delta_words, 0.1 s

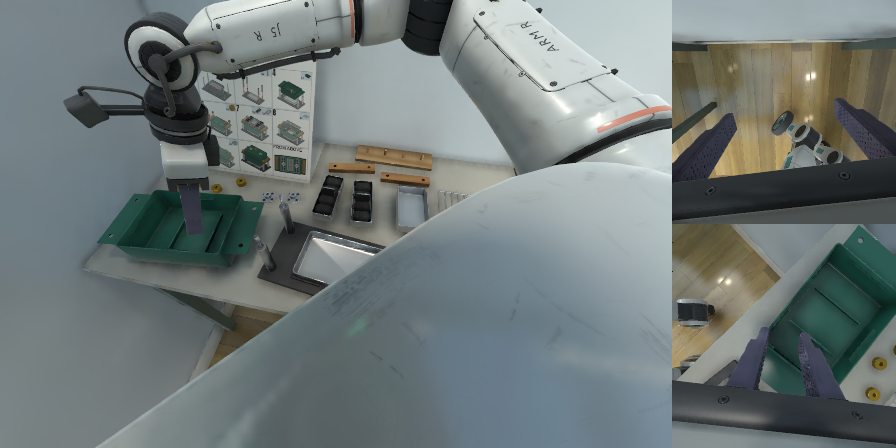R -258 348 257, -30 94 -16, -44 1 90, 38. L -516 280 -163, 0 100 0, 7 0 100, 128. Base. Head -36 55. Camera 1294, 0 82 57, 100 0 0

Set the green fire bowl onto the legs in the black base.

R left 28 down 11 away 48 tipaway 2 cw 12 tipright 3 B500500500 E501500
